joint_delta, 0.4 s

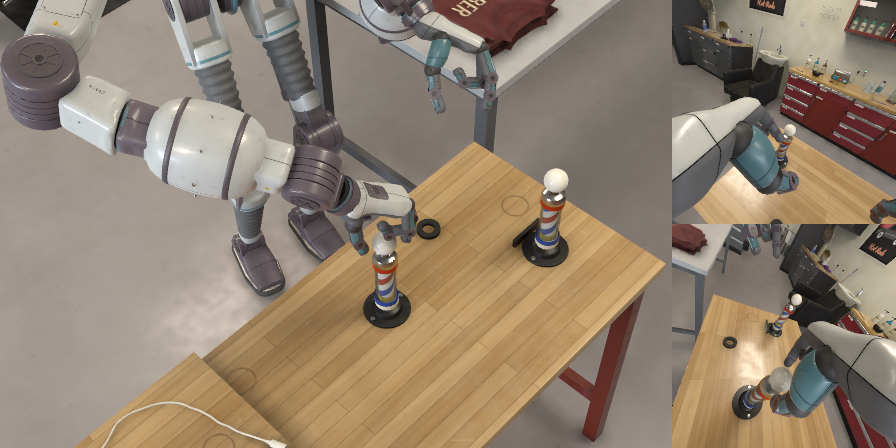R joints 105 45 -100 92 107 -43 -40, 742 -112 213, 2 0 -100, 25 97 1, 36, tips 21 19 153, 21 97 155, 9 54 92. L joints 29 11 -21 138 159 96 -90, 620 136 314, 62 -35 -71, -50 -87 0, 39, tips 21 -17 153, 21 -99 155, 9 -54 92. Torso joints 486. Base. Camera 1676 -664 1565, -57 28 -77, 51 86 -6

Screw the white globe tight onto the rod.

R414412650343584180066499t500500500i500499500m500500499 L499501501500501499500501t500500500i500500500m500500499 B500500500
